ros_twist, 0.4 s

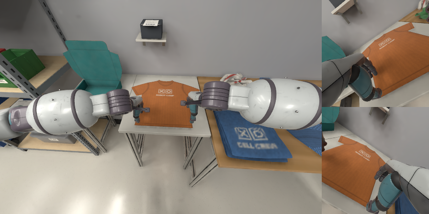R 616 -158 99, 0 1 -100, 100 -4 0, 81, tips 22 6 153, 30 106 154, 6 109 154. L 632 125 52, 0 0 -100, -100 4 0, 46, tips 21 -25 153, 30 -91 154, 6 -93 154. Base. Head 0 48. Camera 217 0 584, 67 0 -74, 0 -100 0

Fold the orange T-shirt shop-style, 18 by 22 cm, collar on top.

right_twist: {linear: {x: -0.002, y: 0.002, z: -0.058}, angular: {x: -0.02, y: 0.00, z: 0.00}}
right_gripper: {position: 0.067}
right_thumb: {thumb_x: 0.000, thumb_y: 0.012, thumb_z: 0.000}
right_index: {index_x: 0.000, index_y: -0.015, index_z: 0.000}
right_middle: {middle_x: 0.000, middle_y: -0.016, middle_z: 0.000}
left_twist: {linear: {x: 0.000, y: 0.003, z: -0.015}, angular: {x: 0.00, y: 0.00, z: 0.00}}
left_gripper: {position: 0.042}
left_thumb: {thumb_x: 0.000, thumb_y: 0.003, thumb_z: 0.000}
left_index: {index_x: 0.000, index_y: 0.000, index_z: 0.000}
left_middle: {middle_x: 0.000, middle_y: 0.008, middle_z: 0.000}
cmd_vel: {linear: {x: 0.000, y: 0.000}, angular: {z: 0.000}}
head: {pan: 0.00, tilt: 0.00}
